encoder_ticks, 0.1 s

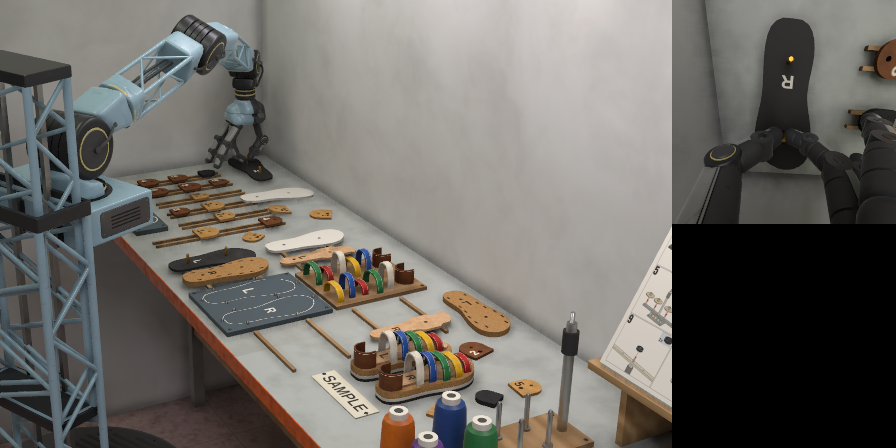R joints -8 72 28 46 -29 67 -127, 932 281 40, 0 0 -100, -91 41 0, 0, tips 0 -13 175, 30 106 171, 0 10 177, -30 106 171. Torso joints 480. Base. Camera -1354 -1748 1020, 75 56 -36, 60 -80 1
1959,2863,2363,2573,1723,2815,603,0,0,-13,175,30,106,171,0,10,177,-30,106,171,480,0,0,2048

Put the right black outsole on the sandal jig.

1969,2826,2365,2600,1729,2826,609,0,0,11,161,30,101,174,0,-29,153,-30,101,174,480,0,0,2048
